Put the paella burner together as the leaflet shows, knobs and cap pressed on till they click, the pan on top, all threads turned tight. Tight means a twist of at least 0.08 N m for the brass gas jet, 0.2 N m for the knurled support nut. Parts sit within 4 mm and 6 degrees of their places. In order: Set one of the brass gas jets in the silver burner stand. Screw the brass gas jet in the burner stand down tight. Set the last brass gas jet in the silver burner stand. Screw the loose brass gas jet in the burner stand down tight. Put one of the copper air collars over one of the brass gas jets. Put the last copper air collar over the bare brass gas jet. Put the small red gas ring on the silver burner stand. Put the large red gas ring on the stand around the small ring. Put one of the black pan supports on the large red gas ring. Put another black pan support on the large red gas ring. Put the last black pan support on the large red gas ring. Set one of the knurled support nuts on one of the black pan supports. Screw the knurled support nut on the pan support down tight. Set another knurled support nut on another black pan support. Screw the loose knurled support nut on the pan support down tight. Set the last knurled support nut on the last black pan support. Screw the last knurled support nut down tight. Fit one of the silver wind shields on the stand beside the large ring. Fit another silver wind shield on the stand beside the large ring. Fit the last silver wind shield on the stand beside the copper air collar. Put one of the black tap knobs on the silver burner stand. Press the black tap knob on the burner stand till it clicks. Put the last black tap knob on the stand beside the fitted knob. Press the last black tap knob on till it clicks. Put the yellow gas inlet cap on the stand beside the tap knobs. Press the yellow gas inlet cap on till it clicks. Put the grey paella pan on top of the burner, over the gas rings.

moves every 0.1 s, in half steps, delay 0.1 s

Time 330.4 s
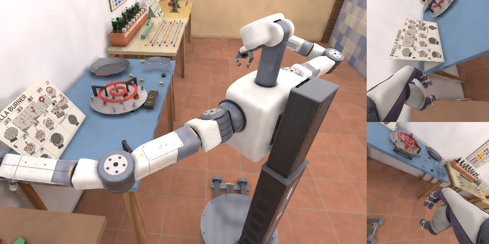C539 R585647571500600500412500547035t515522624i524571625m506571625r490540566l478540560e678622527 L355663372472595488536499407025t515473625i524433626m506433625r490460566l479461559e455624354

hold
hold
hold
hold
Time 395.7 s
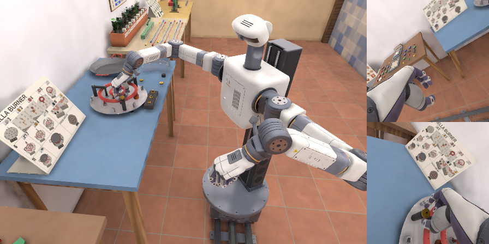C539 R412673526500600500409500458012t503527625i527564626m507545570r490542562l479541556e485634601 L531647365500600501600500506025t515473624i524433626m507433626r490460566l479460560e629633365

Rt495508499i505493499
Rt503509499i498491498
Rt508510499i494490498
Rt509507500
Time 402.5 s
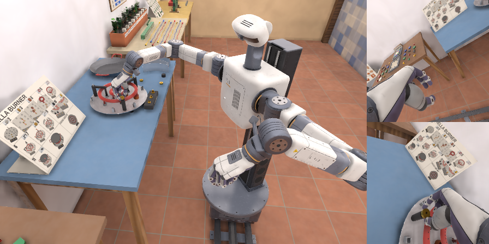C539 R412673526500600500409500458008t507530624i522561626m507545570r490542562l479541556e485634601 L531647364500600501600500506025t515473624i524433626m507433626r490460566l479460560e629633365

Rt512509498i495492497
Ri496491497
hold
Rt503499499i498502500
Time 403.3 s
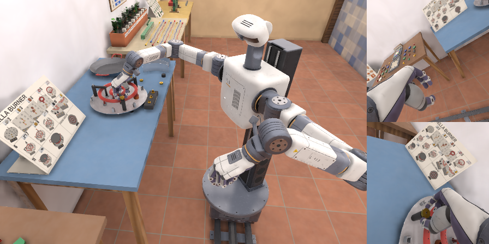C539 R412674526500600500409500458016t513525624i517567626m507545570r490542562l479541556e485635601 L531647365500600501600500506025t515473624i524433626m507433626r490460566l479460560e629633365

Rt486506500i513494500
Rt490508500i509493500
Rt498508500i502492499
Rt505510499i496490498
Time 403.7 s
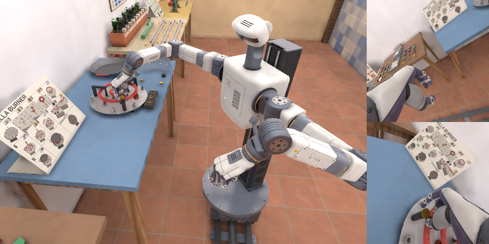C539 R412674526500600500409500458003t500533624i529558625m507545570r490542562l479541556e485635601 L531647365500600501600500506025t515473624i524433626m507433626r490460566l479460560e629633365

Rt508510499i494490497
Rt509507500i495493498
hold
Rt510506499i496494498
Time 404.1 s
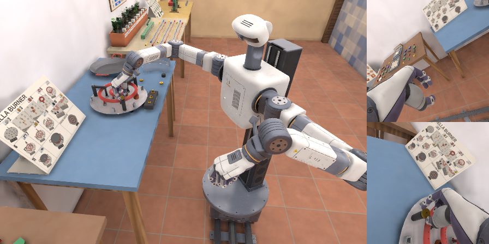C539 R412674526500600500409500458003t502534625i527558626m507545570r490542562l479541556e485635601 L531647365500600501600500506025t515473624i524433626m507433626r490460566l479460560e629633365

Rt511506498i495494497
Rt511506498i494494497
Rt512507498i494493497
Rt511509498i494492497
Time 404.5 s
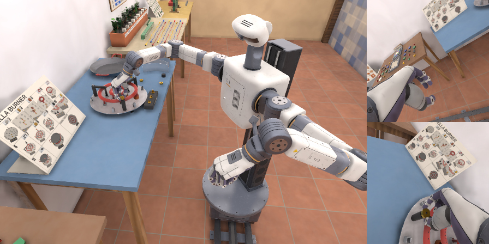C539 R412674526500600500409500458009t508529625i521562626m507545570r490542562l479541556e485635601 L531647364500600501600500506025t515473624i524433626m507433626r490460566l479460560e629633365

Rt510510497
Rt509511497i497491497
Rt504500499i498501499
Rt503497500i499504500
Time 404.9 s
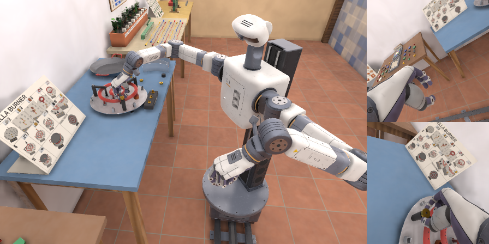C539 R412674526500600500409500458011t514528625i516563625m507545570r490542562l479541556e485635601 L531647365500600501600500506025t515473624i524433626m507433626r490460566l479460560e629633365

Rt501496500i500504500
Rt496498500i504502500
Rt490501500i510499500
Rt486505500i513495500
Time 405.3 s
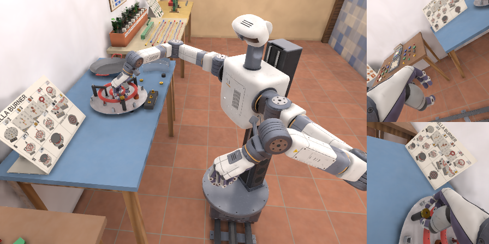C539 R412674526500600500409500458016t511525625i520566625m507545570r490542562l479541556e485635601 L531647364500600501600500506025t515473624i524433626m507433626r490460566l479460560e629633365

Rt487507500i511494500
Rt495508499i505493499
Rt503510499i498491498
Rt508511499i494489498
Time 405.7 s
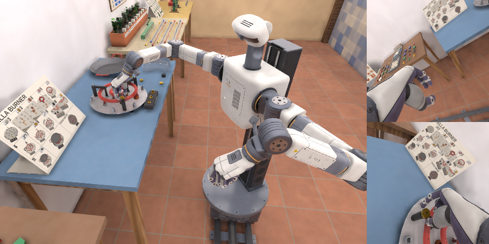C539 R412674526500600500409500458002t501534624i529557625m507545570r490542562l479541556e485635601 L531647365500600501600500506025t515473624i524433626m507433626r490460566l479460560e629633365

Rt509507500
Ri495493498
Rt509506499i495494497
Rt510506498i495494497
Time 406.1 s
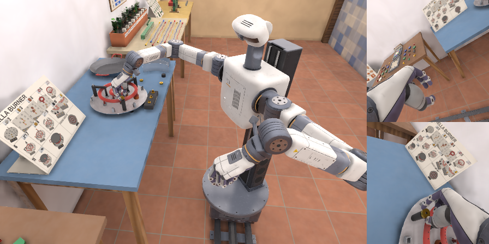C539 R412673526500600500409500458003t503533625i526558626m507545570r490542562l479541556e485634601 L531647364500600501600500506025t515473624i524433626m507433626r490460566l479460560e629633365

Rt511507498i495494497
Rt511507498i494493497
Rt511508498i494493497
Rt511509497i495492497
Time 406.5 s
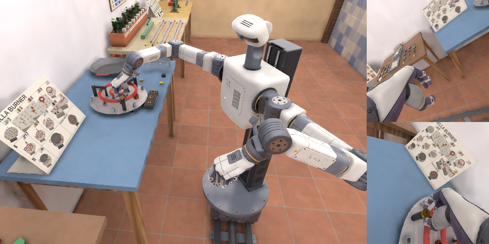C539 R412674526500600500409500458010t509529625i519562626m507545570r490542562l479541556e485635601 L531647364500600501600500506025t515473624i524433626m507433626r490460566l479460560e629633365

Rt510511497i497491497
Rt505501500i497500500
Rt503498500i498503500
Rt502496499i499504499
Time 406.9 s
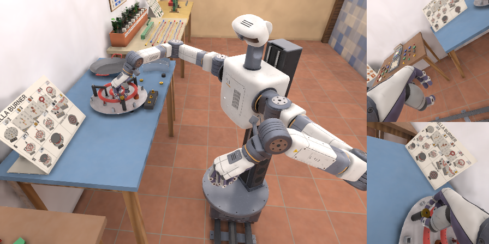C539 R412674526500600500409500458013t515527625i515565626m507545570r490542562l479541556e485635601 L531647365500600501600500506025t515473624i524433626m507433626r490460566l479460560e629633365

Rt498497499i502503499
Rt492499500i507501500
Rt487504500i512497500
Rt486507500i513494500
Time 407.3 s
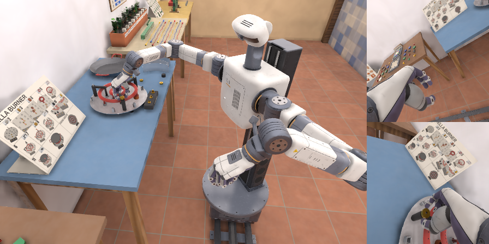C539 R412674526500600500409500458015t508525624i523566625m507545570r490542562l479541556e485635601 L531647365500600501600500506025t515473624i524433626m507433626r490460566l479460560e629633365

Rt492508500i508493500
Rt500509499i501492499
Rt506510499i495490498
Rt508510499i494490497
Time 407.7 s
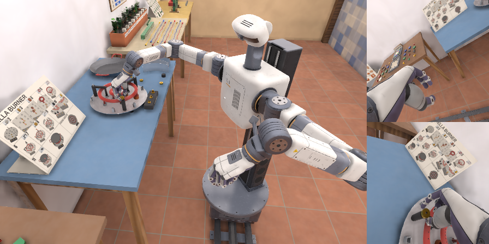C539 R412674526500600500409500458002t501534624i529557625m507545570r490542562l479541556e485635601 L531647365500600501600500506025t515473624i524433626m507433626r490460566l479460560e629633365

Rt509506500i495493498
hold
Rt509506499i495494498
Rt510506498i494494497
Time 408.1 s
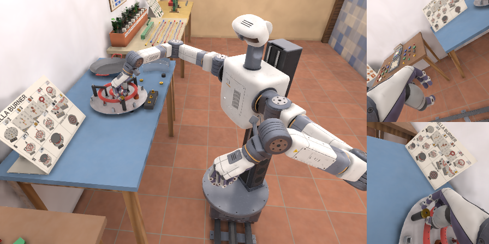C539 R412674526500600500409500458004t503533624i526558625m507545570r490542562l479541556e485634601 L531647365500600501600500506025t515473624i524433626m507433626r490460566l479460560e629633365

Rt511506498i494494497
Rt512508498i495493497
Rt511509497i495492497
Rt511510497i496491497
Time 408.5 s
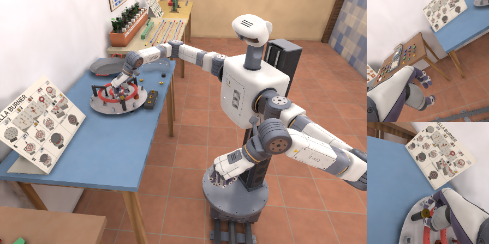C539 R412674526500600500409500458010t511529624i518562626m507545570r490542562l479541556e485635601 L531647365500600501600500506025t515473624i524433626m507433626r490460566l479460560e629633365

Ri497491497
Rt504499500i498501500
Rt502497500i499504500
Rt500497500i501504500
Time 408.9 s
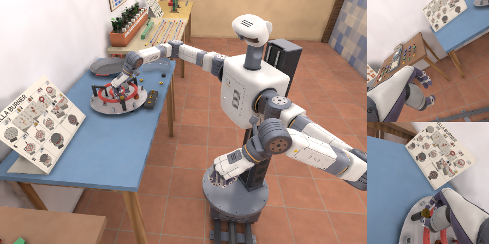C539 R412674526500600500409500458014t516526624i516565626m507545570r490542562l479541556e485635601 L531647365500600501600500506025t515473624i524433626m507433626r490460566l479460560e629633365

Rt494498500i505502500
Rt488502500i510499500
Rt486506500i513495500
Rt489508500i510493500
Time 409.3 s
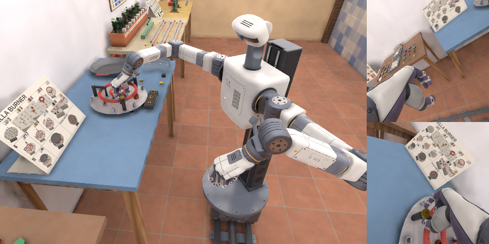C539 R412674526500600500409500458013t505527625i526565626m507545570r490542562l479541556e485635601 L531647365500600501600500506025t515473624i524433626m507433626r490460566l479460560e629633365

Rt497508499i504492499
Rt504509499i497491498
Rt508510498i494490497
Rt509507500
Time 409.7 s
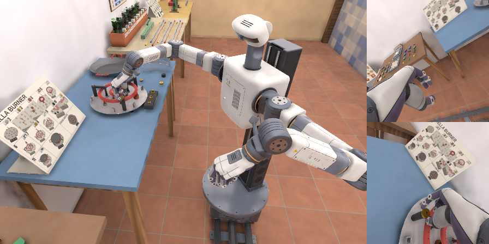C539 R412674526500600500409500458002t502534624i528557625m507545570r490542562l479541556e485635601 L531647365500600501600500506025t515473624i524433626m507433626r490460566l479460560e629633365

Ri496493498
Rt509506499i495494498
Rt510506498i494494497
Rt511506498i494494497
Rt511507498i494493497
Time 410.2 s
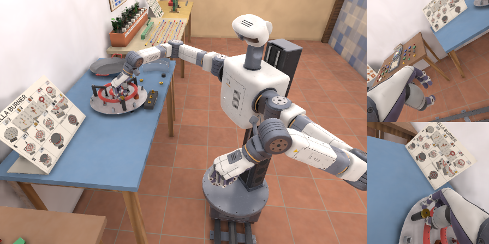C539 R412674526500600500409500458007t505531624i523560625m507545570r490542562l479541556e485635601 L531647364500600501600500506025t515473624i524433626m507433626r490460566l479460560e629633365

Rt512509498i495492497
Ri495492497
Rt509511497
Rt504500499i497500500
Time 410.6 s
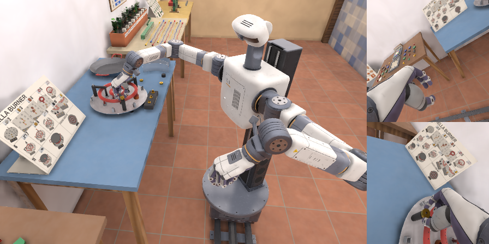C539 R412674526500600500409500458011t513528625i516563625m507545570r490542562l479541556e485635601 L531647365500600501600500506025t515473624i524433626m507433626r490460566l479460560e629633365

Rt503498499i499503500
Rt502496500i500504500
Rt497498500i503503500
Rt491500500i508500500
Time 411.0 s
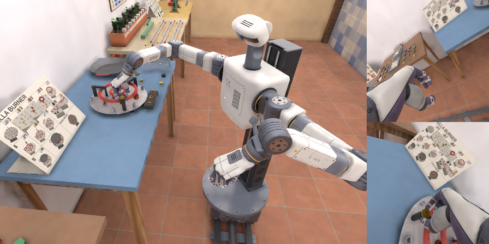C539 R412674526500600500409500458015t515525624i516566625m507545570r490542562l479541556e485635601 L531647364500600501600500506025t515473624i524433626m507433626r490460566l479460560e629633365

Rt486504500i512496500
Rt487507500i513493500
Rt494508500i507493500
Rt502509499i500492498
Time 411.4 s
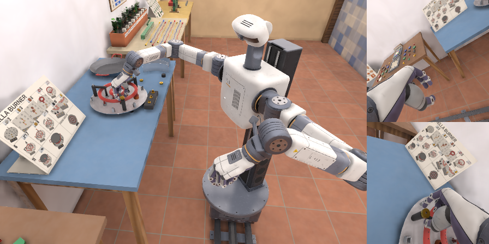C539 R412674526500600500409500458007t500531624i531561626m507545570r490542562l479541556e485635601 L531647365500600501600500506025t515473624i524433626m507433626r490460566l479460560e629633365

Rt507510499i494490497
Rt508510499i494490497
Rt508506499i495493498
Rt509506499
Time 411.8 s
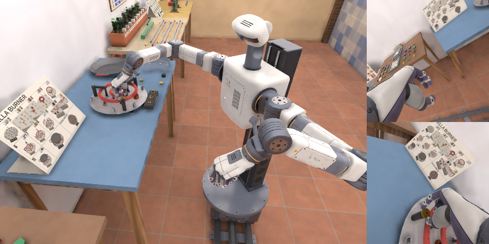C539 R412674526500600500409500458002t502534624i528557625m507545570r490542562l479541556e485635601 L531647365500600501600500506025t515473624i524433626m507433626r490460566l479460560e629633365

Rt510506499i495494498
Rt510506498i494494497
Rt511507498i494494497
Rt511508498i494493497
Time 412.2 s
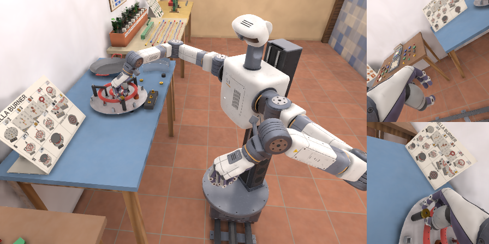C539 R412674526500600500409500458007t505531624i523560626m507545570r490542562l479541556e485635601 L531647364500600501600500506025t515473624i524433626m507433626r490460566l479460560e629633365

Rt511509498i495492497
Rt510510497i496491497
hold
Rt503499499i498502499
